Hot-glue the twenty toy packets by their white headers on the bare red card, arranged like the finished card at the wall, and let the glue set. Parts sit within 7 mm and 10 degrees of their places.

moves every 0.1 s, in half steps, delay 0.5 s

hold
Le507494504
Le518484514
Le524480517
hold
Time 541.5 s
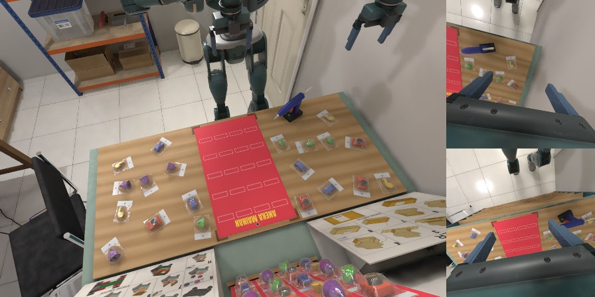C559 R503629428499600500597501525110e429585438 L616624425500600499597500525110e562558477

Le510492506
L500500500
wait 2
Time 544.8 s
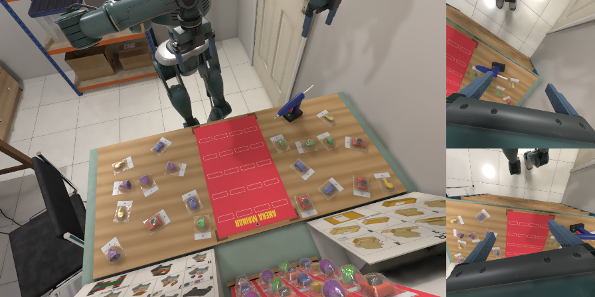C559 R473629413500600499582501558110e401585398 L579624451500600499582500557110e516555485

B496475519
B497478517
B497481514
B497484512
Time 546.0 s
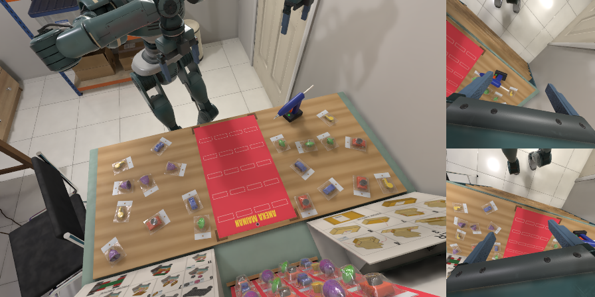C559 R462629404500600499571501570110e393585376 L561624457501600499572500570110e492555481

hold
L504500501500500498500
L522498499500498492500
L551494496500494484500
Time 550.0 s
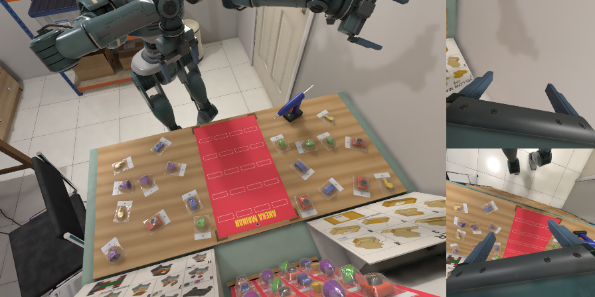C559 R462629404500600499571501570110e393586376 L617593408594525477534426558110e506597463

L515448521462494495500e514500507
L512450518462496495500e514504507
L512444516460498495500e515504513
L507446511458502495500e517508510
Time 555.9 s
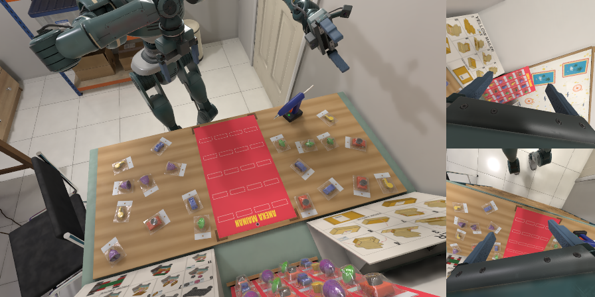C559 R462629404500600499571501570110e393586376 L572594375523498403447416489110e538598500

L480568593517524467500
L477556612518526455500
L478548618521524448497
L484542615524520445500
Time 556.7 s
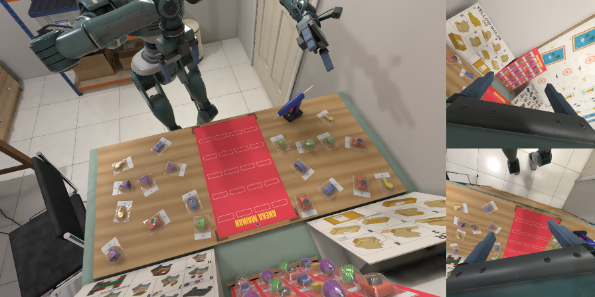C559 R462629404500600499571501570110e393586376 L566610394505508400426433490107e544614521

L496548554534490471497
L497544542532484478500
L498542527527478483497
L497536515518472488500
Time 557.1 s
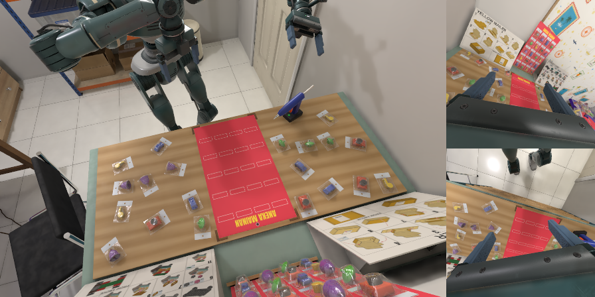C559 R462629404500600499571501570110e393586376 L563620417503527404405470489101e544612542

L494528499508468492497
L491522488499468496500
L489514480492470500497
L489506480488476501500
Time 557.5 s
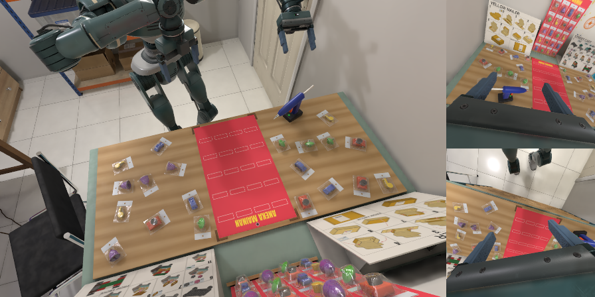C559 R462629404500600499571501570110e393586376 L563630429519548414403496477095e542606550

L492502485490486500497e503504479
L496500491494494501500
L499498496498498500497
hold
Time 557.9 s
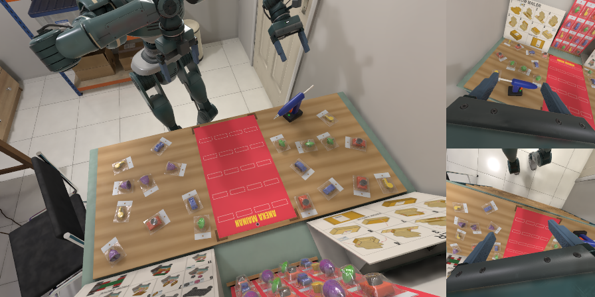C559 R462629404500600499571501570110e393586376 L562636430540552425411504455089e543608546

L500502500500500500497
hold
L500500500500500500497
hold
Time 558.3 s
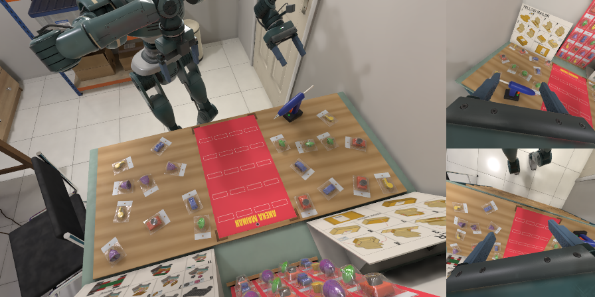C559 R462629404500600499571501570110e393586376 L560637427549547426417500445083e544609541

R500506500 L500504500500500500497
R500516500e500516500 L500516500e500516500
R500528500e500528500 L500530500500500500497e500530500
R500538500e500538500 L500540500e500538500
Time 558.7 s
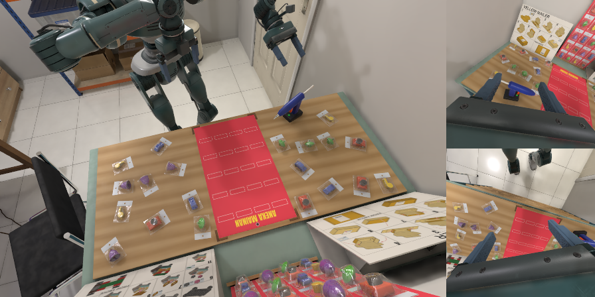C559 R462629404500600499571501570110e393586376 L560637427549547427417500444077e544609541

R500546500e500544498 L500546500e500542500
R500550500e500546498 L500550500e500546500
R500546500e500542500 L500544500e500544500
R500542500e500540500 L500540500e500542500
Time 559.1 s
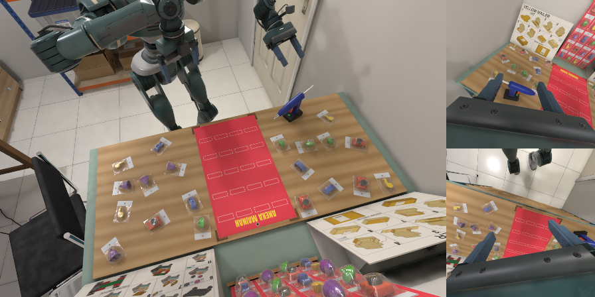C559 R462631404500600499571501570110e393587376 L560638427549547426417500444071e544611541

R500536500e500538500 L500536500500500500497e500538500
R500538500e500538500 L500540500e500538500
R500538500e500538500 L500538500e500538500
R500536500e500538500 L500538500e500538500
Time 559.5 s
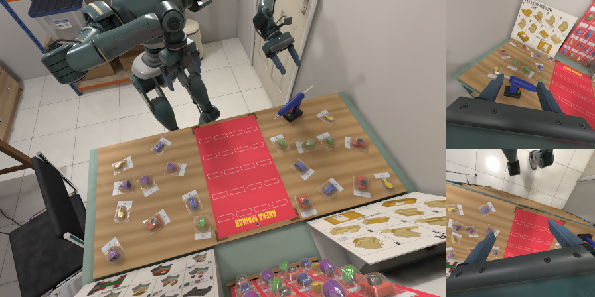C559 R462640404500600499571501570110e393596376 L560648427549547427417500444068e544620541

R500538500e500538500 L500538500e500538500
R500538500e500538500 L500538500e500536500
R500538500e500538500 L500538500e500538500
R500538500e500538500 L500538500e500538500
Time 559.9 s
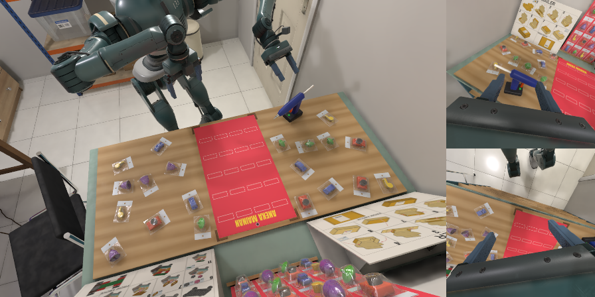C559 R462649404500600499571501570110e393605376 L560657427549547427417500444065e544628541

R500536500e500538500 L500536500e500538500
R500538500e500538500 L500538500e500538500
R500538500e500538500 L500538500e500538500
R500538500e500538500 L500538500e500538500
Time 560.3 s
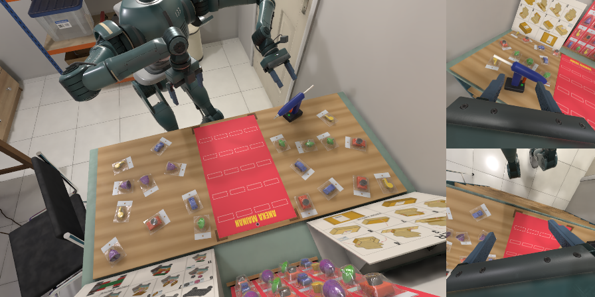C559 R462658404500600499571501570110e393613376 L560665427549547427417500444065e544637541

R500532500e500536502 L500532500e500536500
R500522500e500530502 L498522500e500530500
R500510500 L498510500
hold
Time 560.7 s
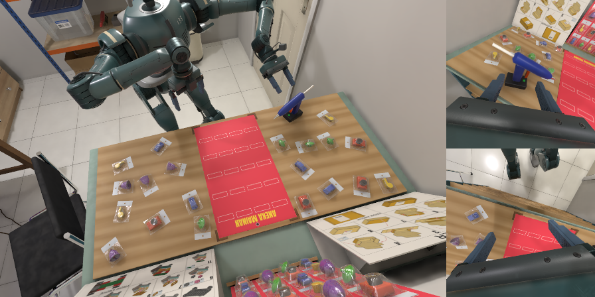C559 R462666404500600499571501570110e393621376 L560674427549547427417500444065e544645541

hold
hold
hold
L501498494500502500500
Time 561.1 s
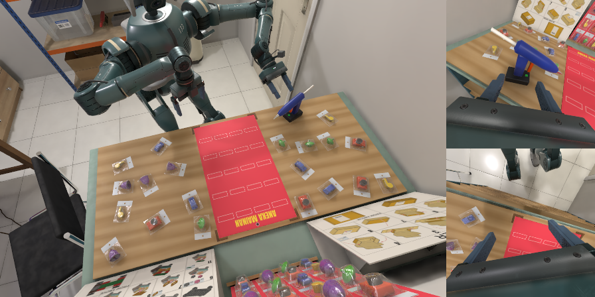C559 R462673404500600499571501570110e393629376 L560681427549547427417500444065e544653541

L500498484500504500500
L508504472
L517516465500502500500
L523524460
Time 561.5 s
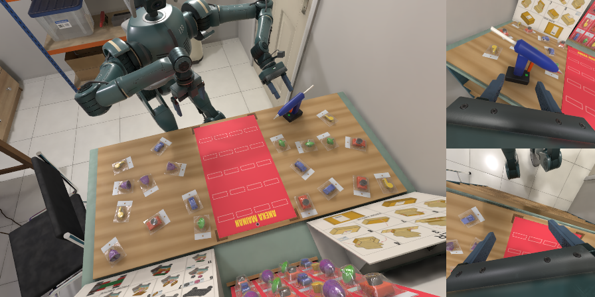C559 R462673404500600499571501570110e393629376 L560681427549547427417500444065e544653541

L527528459
L527528457
L527528457
L527528459e499506459
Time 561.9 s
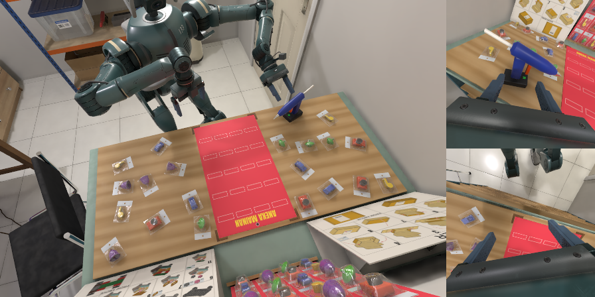C559 R462673404500600499571501570110e393629376 L561681422548547426416500446065e544653538

L524526464
L516518474
L509510486500500500497
L505504495
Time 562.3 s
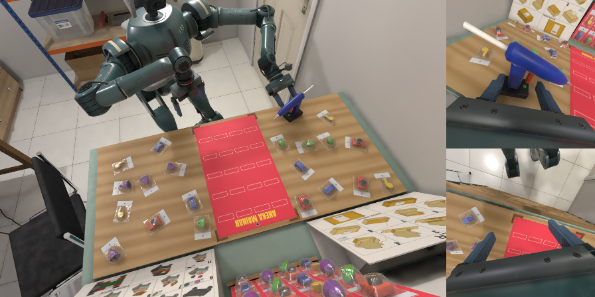C559 R462673404500600499571501570110e393629376 L567687413547547425416500446065e545656530

L502502500500500500497
L500500500
L500500500500500500497
hold
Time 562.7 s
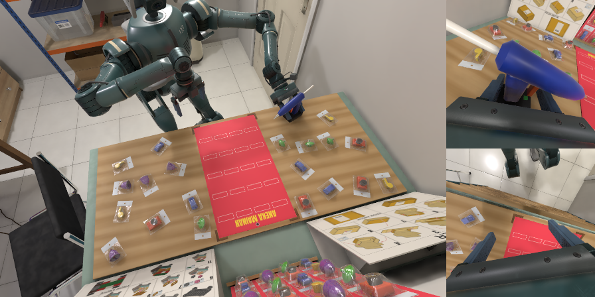C559 R462673404500600499571501570110e393630376 L571691406547547425416500446065e544658521

L500500500500500500497
hold
L500500500500500500497
hold
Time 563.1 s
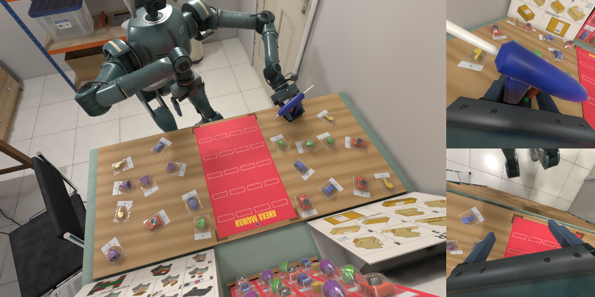C559 R462673404500600499571501570110e393630376 L572692405547547425416500446056e544658521

L500500500500500500497
hold
L498500500500500500497
hold
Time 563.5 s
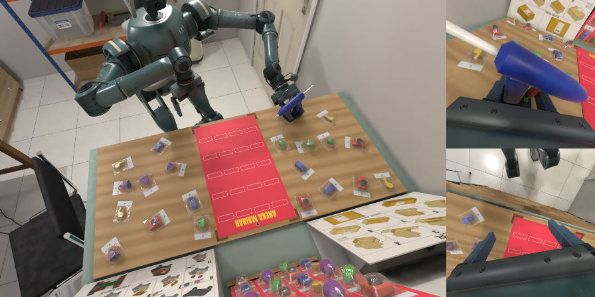C559 R462673404500600499571501570110e393630376 L572692405547547425416500446050e544658521

L500500500
hold
hold
hold
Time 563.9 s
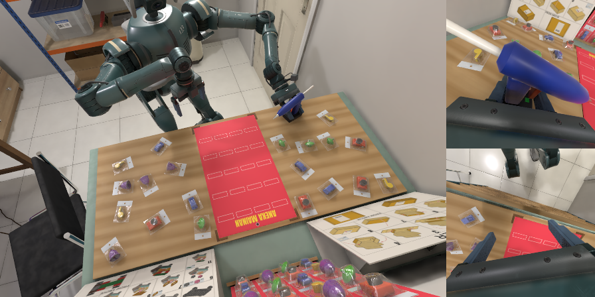C559 R462673404500600499571501570110e393630376 L572692405547547425416500446046e544658521

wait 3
R497502495 L500490500
R492502485500504500497 L500478500
R479506464498508499500 L500456500
R466510440497514497500 L500442498
R454516416495518495497 L492442494501504498500
R446518402495522495500e419524498 L483456488505510495500e500468492
R441520395495524495497e418522503 L466474477510520491500e494468483
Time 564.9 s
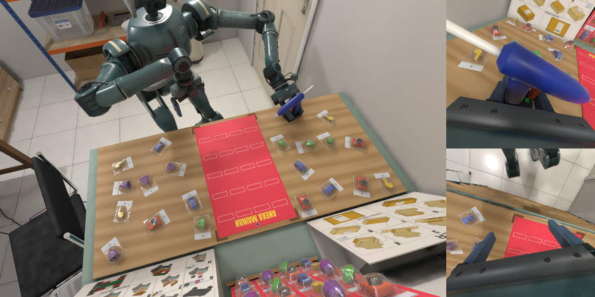C559 R462673403500600499572501570110e393630376 L572691405547547426416500446046e544658521

R438518393493524496500 L447486467515530486500e495470479
R438518391493524497497 L434492462518538481500
R438518391493522497500 L427492459520542479500
R435518390493522497497 L425490460519544477500
